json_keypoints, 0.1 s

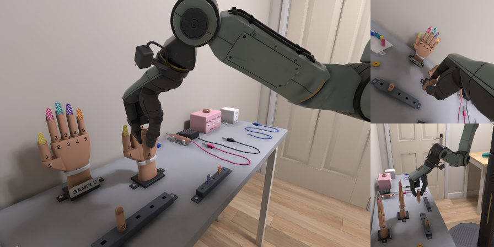R 244 621 183, 1 1 -100, 80 59 1, 3, tips 20 40 148, 21 71 150, 8 54 77, -13 50 68. Base. Camera -157 622 349, 92 -21 -32, -23 -97 -2
{"arm": {"points": [243.2, 620.1, 303.0, 235.0, 614.6, 182.8, 253.5, 628.2, 183.2], "thumb": [20.0, 40.2, 147.9], "index": [21.3, 70.7, 150.0], "middle": [8.4, 53.7, 76.5], "ring": [-13.4, 50.2, 68.4]}, "base": [0.0, 0.0, 0.000]}

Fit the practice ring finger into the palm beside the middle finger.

{"arm": {"points": [278.4, 598.5, 326.9, 272.6, 593.7, 206.7, 288.7, 605.6, 207.2], "thumb": [21.5, 55.9, 143.1], "index": [24.1, 52.6, 143.6], "middle": [8.3, 53.2, 77.0], "ring": [-13.4, 52.2, 67.6]}}
